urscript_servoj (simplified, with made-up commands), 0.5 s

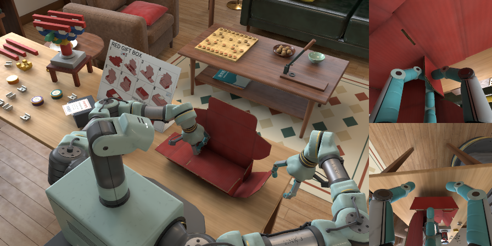R joints 89 45 -87 86 -109 97 43, 554 -229 861, 1 27 -96, -85 50 13, 73, tips 0 -44 147, 38 22 146, -39 22 147. L joints 70 36 -76 100 -151 97 123, 576 154 778, 33 -8 -94, 1 100 -8, 0, tips 0 10 131, 6 -5 132, -4 -5 132. Torso joints 265. Base. Camera -249 -412 1806, 59 46 -67, 62 -79 0
right: servoj([1.5447, 0.7836, -1.5229, 1.5079, -1.9111, 1.6956, 0.7434])
right: rq_move(125)
right: set_thumb([0.000, -0.044, 0.147])
right: set_index([0.038, 0.022, 0.146])
right: set_middle([-0.039, 0.022, 0.147])
left: servoj([1.2180, 0.6199, -1.3287, 1.7494, -2.6314, 1.6995, 2.1459])
left: rq_move(255)
left: set_thumb([0.000, 0.010, 0.131])
left: set_index([0.006, -0.005, 0.132])
left: set_middle([-0.004, -0.005, 0.132])
set_torso([0.265])
set_base([0.000, 0.000, 0.0000])

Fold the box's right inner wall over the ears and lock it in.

right: servoj([1.3316, 0.9245, -1.4000, 1.5758, -1.7936, 1.4754, 0.7852])
right: rq_move(124)
right: set_index([0.038, 0.022, 0.147])
right: set_middle([-0.038, 0.022, 0.147])
left: servoj([1.2171, 0.6138, -1.3291, 1.7313, -2.6245, 1.6939, 2.1346])
left: rq_move(235)
left: set_thumb([0.000, -0.007, 0.119])
left: set_index([-0.014, 0.008, 0.111])
left: set_middle([0.015, 0.009, 0.111])
